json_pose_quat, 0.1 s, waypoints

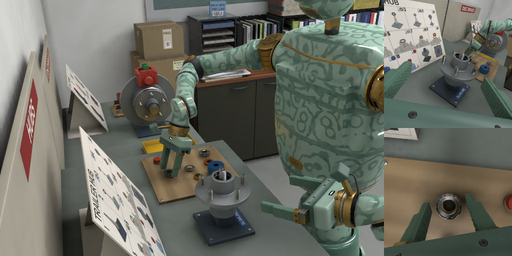R 477 -230 25, 33 7 -94, 20 -98 0, 54. L 417 253 203, 39 -90 -18, -92 -40 0, 110. Base. Camera 862 765 664, -39 -82 -42, -90 44 -4
{"right": {"position": [0.477, -0.230, 0.025], "rotation": [0.018, -0.980, -0.099, -0.170], "gripper": 0.054}, "left": {"position": [0.417, 0.253, 0.203], "rotation": [0.352, 0.642, -0.422, 0.534], "gripper": 0.110}, "base": [0.000, 0.000, 0.000]}

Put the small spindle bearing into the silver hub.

{"right": {"position": [0.477, -0.230, 0.026], "rotation": [0.019, -0.979, -0.099, -0.178], "gripper": 0.046}, "left": {"position": [0.417, 0.254, 0.203]}, "base": [-0.001, 0.000, 0.000]}
